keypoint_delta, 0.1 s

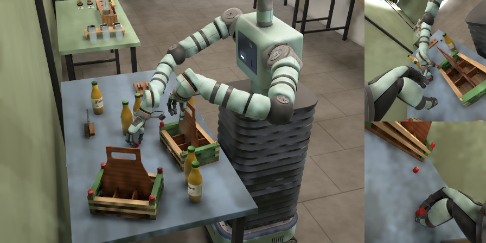R -204 1003 1385, 0 100 0, -78 0 -62, 14, tips 13 25 105, 17 52 106, 3 52 105. L -23 756 1214, 0 100 0, 53 1 -84, 34, tips 13 -16 105, 18 -62 106, 4 -63 106. Base. Camera 1019, 0 54 84, 100 1 0

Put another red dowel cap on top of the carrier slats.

R500495500489500490511500508t500504499i500497499m500500500 L500500500502500496497500504t500500500i500500500m500500500
